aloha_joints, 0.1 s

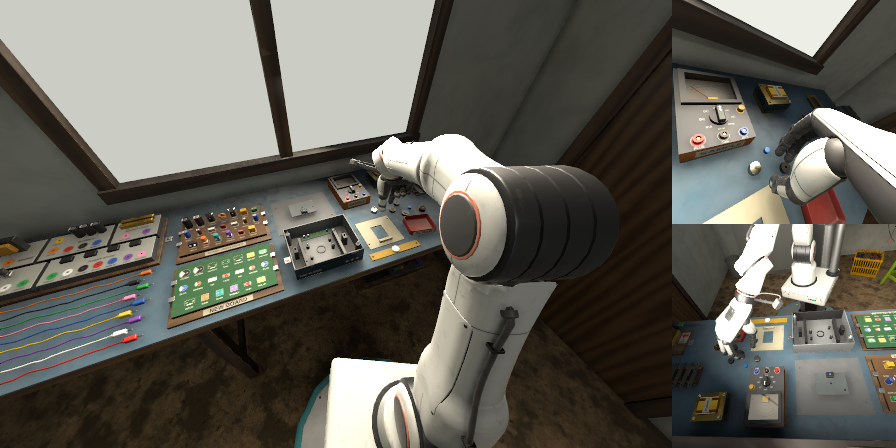R joints -7 13 103 -43 40 42, 691 23 54, 0 0 -100, 91 -41 0, 34, tips 21 39 177, 33 94 178, 9 94 178, -14 57 94, -30 56 84. Torso joints 338. Base. Head 4 45. Camera 22 163 606, 70 5 -71, 8 -100 0
[-0.114, 0.227, 1.806, -0.743, 0.704, 0.736, 0.25, 0.021, 0.039, 0.177, 0.033, 0.094, 0.178, 0.009, 0.094, 0.178, -0.014, 0.057, 0.094, -0.030, 0.056, 0.084, 0.338, 0.000, 0.000, 0.000, 0.076, 0.794]

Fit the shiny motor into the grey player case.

[-0.171, 0.238, 1.792, -0.838, 0.790, 0.876, 0.25, 0.022, 0.038, 0.177, 0.033, 0.094, 0.178, 0.009, 0.094, 0.178, -0.014, 0.057, 0.094, -0.030, 0.056, 0.084, 0.338, 0.000, 0.000, 0.000, 0.077, 0.794]
